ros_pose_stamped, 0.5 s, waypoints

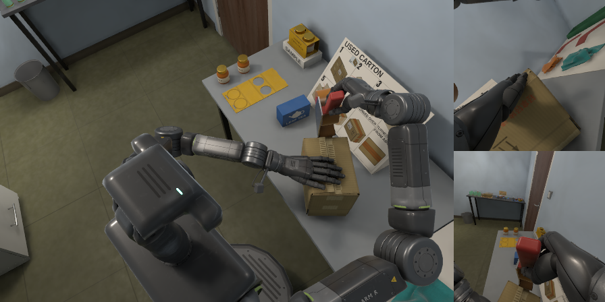R 535 46 405, -24 44 -87, 64 74 20, 17, tips 13 28 125, 20 59 126, 4 61 124, -13 61 121, -28 56 109. L 423 -9 143, 27 -37 -89, -52 72 -46, 28, tips 51 -105 74, 27 -143 97, 5 -153 102, -18 -145 97, -41 -126 80. Base. Camera 36 -223 1123, 25 45 -86, 73 -67 -14
right_pose: {position: {x: 0.5346, y: 0.0464, z: 0.4049}, orientation: {x: -0.316, y: -0.913, z: -0.174, w: 0.192}}
right_gripper: {position: 0.0167}
right_thumb: {thumb_x: 0.0133, thumb_y: 0.0283, thumb_z: 0.1249}
right_index: {index_x: 0.0205, index_y: 0.0588, index_z: 0.1256}
right_middle: {middle_x: 0.0040, middle_y: 0.0613, middle_z: 0.1244}
right_ring: {ring_x: -0.0127, ring_y: 0.0607, ring_z: 0.1209}
right_little: {little_x: -0.0276, little_y: 0.0562, little_z: 0.1091}
left_pose: {position: {x: 0.4226, y: -0.0086, z: 0.1431}, orientation: {x: -0.296, y: 0.925, z: -0.226, w: 0.073}}
left_gripper: {position: 0.0277}
left_thumb: {thumb_x: 0.0505, thumb_y: -0.1054, thumb_z: 0.0740}
left_index: {index_x: 0.0273, index_y: -0.1434, index_z: 0.0968}
left_middle: {middle_x: 0.0048, middle_y: -0.1527, middle_z: 0.1018}
left_ring: {ring_x: -0.0177, ring_y: -0.1452, ring_z: 0.0970}
left_little: {little_x: -0.0406, little_y: -0.1259, little_z: 0.0795}
base: {forward: 0.0000, left: 0.0000, turn_left: 0.000}

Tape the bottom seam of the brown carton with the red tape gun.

right_pose: {position: {x: 0.4972, y: 0.0063, z: 0.4031}, orientation: {x: -0.287, y: -0.909, z: -0.258, w: 0.159}}
right_gripper: {position: 0.0013}
right_thumb: {thumb_x: 0.0223, thumb_y: 0.0583, thumb_z: 0.1129}
right_index: {index_x: 0.0202, index_y: 0.0424, index_z: 0.1186}
right_middle: {middle_x: 0.0042, middle_y: 0.0527, middle_z: 0.1215}
right_ring: {ring_x: -0.0118, ring_y: 0.0550, ring_z: 0.1192}
right_little: {little_x: -0.0274, little_y: 0.0570, little_z: 0.1091}
left_pose: {position: {x: 0.4222, y: -0.0065, z: 0.1364}, orientation: {x: -0.299, y: 0.927, z: -0.215, w: 0.071}}
left_gripper: {position: 0.0264}
left_thumb: {thumb_x: 0.0505, thumb_y: -0.1042, thumb_z: 0.0759}
left_index: {index_x: 0.0269, index_y: -0.1416, index_z: 0.0988}
left_middle: {middle_x: 0.0039, middle_y: -0.1500, middle_z: 0.1060}
left_ring: {ring_x: -0.0176, ring_y: -0.1456, ring_z: 0.0960}
left_little: {little_x: -0.0394, little_y: -0.1230, little_z: 0.0848}
